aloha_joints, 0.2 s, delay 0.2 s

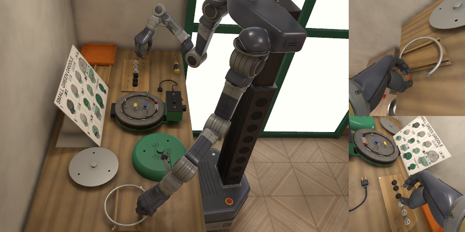R joints 47 17 -4 106 41 -109 -61, 388 -340 163, 0 0 -100, 80 60 0, 28, tips 15 25 125, 24 68 125, 6 68 125, -10 40 66, -21 39 60. L joints 35 21 16 76 18 -67 -40, 458 500 45, 0 0 -100, -97 -24 0, 21, tips 15 -29 124, 23 -64 125, 6 -64 125, -10 -41 59, -22 -40 53. Torso joints 665. Base. Camera 548 1085 1092, -18 -70 -69, -98 17 8
[0.619, 0.365, 0.272, 1.334, 0.310, -1.171, -0.703, 0.21, 0.015, -0.029, 0.124, 0.023, -0.064, 0.125, 0.006, -0.064, 0.125, -0.010, -0.041, 0.059, -0.022, -0.040, 0.053, 0.817, 0.290, -0.072, 1.849, 0.708, -1.911, -1.072, 0.29, 0.015, 0.025, 0.125, 0.024, 0.068, 0.125, 0.006, 0.068, 0.125, -0.010, 0.040, 0.066, -0.021, 0.039, 0.060, 0.665, 0.000, 0.000, 0.000]

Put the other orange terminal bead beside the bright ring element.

[0.616, 0.373, 0.266, 1.405, 0.302, -1.246, -0.686, 0.23, 0.015, -0.028, 0.124, 0.023, -0.065, 0.125, 0.006, -0.065, 0.125, -0.010, -0.040, 0.065, -0.021, -0.039, 0.058, 0.817, 0.290, -0.072, 1.849, 0.708, -1.911, -1.072, 0.29, 0.015, 0.025, 0.125, 0.024, 0.069, 0.125, 0.006, 0.068, 0.125, -0.010, 0.040, 0.066, -0.021, 0.039, 0.060, 0.665, 0.000, 0.000, 0.000]
